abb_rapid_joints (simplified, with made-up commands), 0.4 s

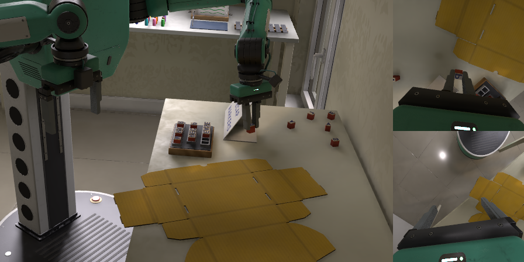R joints 127 69 -109 119 -71 98 -131, 459 -351 274, 0 0 -100, 0 100 0, 110. L joints 103 41 -112 108 89 -69 -139, 588 178 100, 15 -4 -99, -42 -91 -2, 19. Torso joints 535. Base. Camera 1194 -988 754, -50 73 -47, 81 58 6
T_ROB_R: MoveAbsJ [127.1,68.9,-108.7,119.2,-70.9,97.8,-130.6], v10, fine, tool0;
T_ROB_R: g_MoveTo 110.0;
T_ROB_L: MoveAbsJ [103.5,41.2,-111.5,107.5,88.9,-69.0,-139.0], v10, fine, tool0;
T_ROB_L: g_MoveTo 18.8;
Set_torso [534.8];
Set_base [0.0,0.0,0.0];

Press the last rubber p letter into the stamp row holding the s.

T_ROB_R: MoveAbsJ [127.2,68.8,-108.7,119.0,-70.8,97.8,-130.6], v10, fine, tool0;
T_ROB_L: MoveAbsJ [103.7,36.6,-112.5,121.6,80.7,-67.3,-146.3], v300, fine, tool0;
T_ROB_L: g_MoveTo 0.0;
Set_base [0.1,0.0,0.0];
